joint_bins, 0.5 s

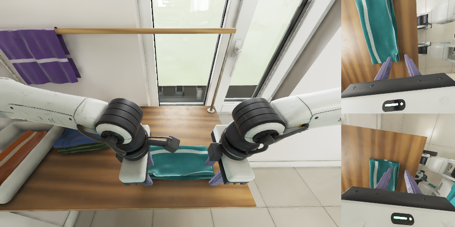R joints 112 41 -114 134 -89 69 -1, 332 -130 56, 9 5 -99, -100 -1 -9, 46. L joints 98 30 -99 129 -93 80 10, 331 69 57, 10 -6 -99, -100 -2 -9, 46. Torso joints 273. Base. Head 0 42. Camera 154 0 468, 74 0 -67, 0 -100 0

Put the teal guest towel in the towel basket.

128 127 131 118 139 131 117 100 129 129 131 118 139 130 115 101 128 128 128 128 128 128
